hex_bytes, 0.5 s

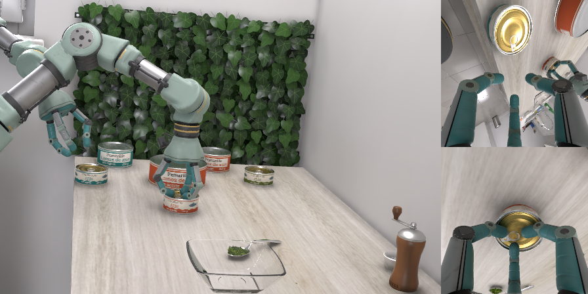R -48 490 1585, -1 100 -3, 98 1 20, 27, tips 0 -21 132, 18 10 132, -19 10 133. L -325 416 1689, 53 80 -29, 76 -30 57, 44, tips 0 30 146, 25 -15 146, -26 -15 147. Camera 523, 2 22 98, 100 -10 0

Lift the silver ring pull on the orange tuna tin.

800800800800800800E698008598017B57CF8068617D57FD800800800800800800B1D800800800800800800800800800
